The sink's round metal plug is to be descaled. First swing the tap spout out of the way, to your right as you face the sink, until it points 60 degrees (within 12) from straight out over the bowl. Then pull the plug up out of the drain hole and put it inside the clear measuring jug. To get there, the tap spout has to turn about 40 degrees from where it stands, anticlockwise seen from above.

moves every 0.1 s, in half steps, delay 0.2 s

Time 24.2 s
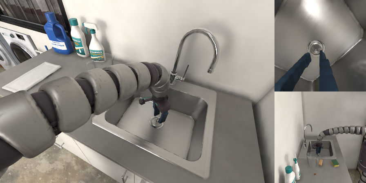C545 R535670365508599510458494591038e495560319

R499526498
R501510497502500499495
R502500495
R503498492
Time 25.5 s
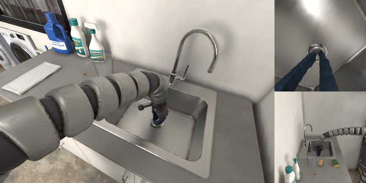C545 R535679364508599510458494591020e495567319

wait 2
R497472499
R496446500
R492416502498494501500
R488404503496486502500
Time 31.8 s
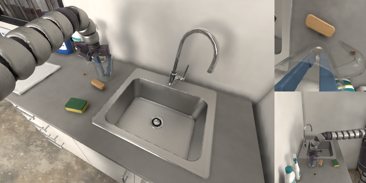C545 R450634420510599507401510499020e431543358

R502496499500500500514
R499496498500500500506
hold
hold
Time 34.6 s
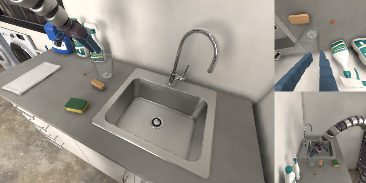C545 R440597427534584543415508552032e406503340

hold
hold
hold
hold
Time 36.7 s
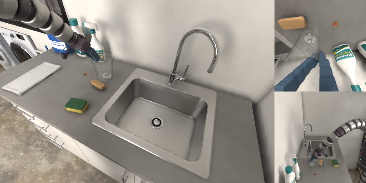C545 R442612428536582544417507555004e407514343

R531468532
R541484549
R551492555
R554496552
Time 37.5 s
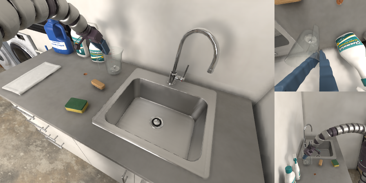C545 R456608443535583543417507555004e421525353

R505512496
hold
R501498497
hold
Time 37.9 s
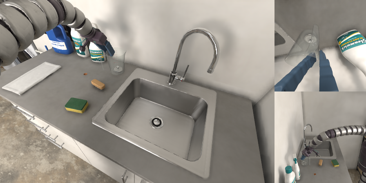C545 R459612446535583544416507554024e424531354

hold
hold
hold
hold
R499496498
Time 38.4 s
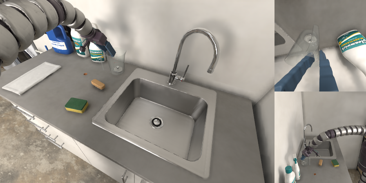C545 R459612446535583544416507554024e424531354

hold
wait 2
R493478499502500499508
R487456500
R487430495
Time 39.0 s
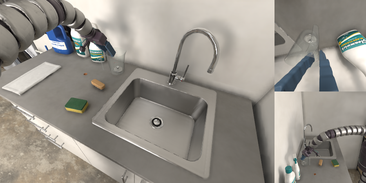C545 R459612446535583544416507554024e424531354

R490414489498500501514
R487406482
R481406474500500500527
R474416464
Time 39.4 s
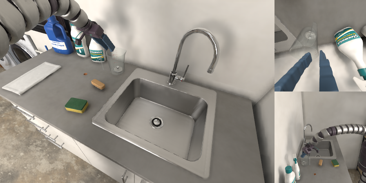C545 R456599446536582544416507555042e422522353

R469418464498502501524
R472436469
R479454479
R489476487
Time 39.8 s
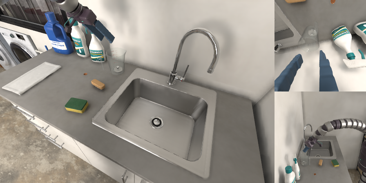C545 R451582439536582545417506555079e417506346

hold
R499494498
hold
hold
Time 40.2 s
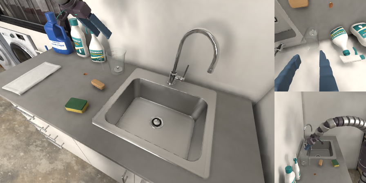C545 R449576436536582544417507555080e414501343

hold
hold
R501494497
hold
hold
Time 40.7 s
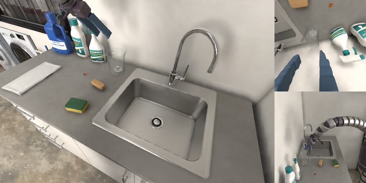C545 R449576437536583544417507555080e414501344

hold
hold
hold
hold
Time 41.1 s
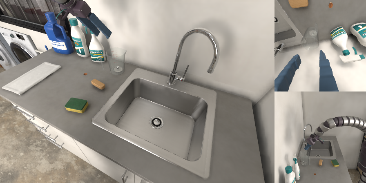C545 R449576437536583544417507555080e415501344

hold
hold
hold
hold
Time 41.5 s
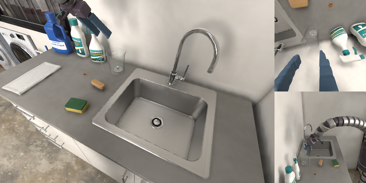C545 R449576437536583544417507555080e415501344

done
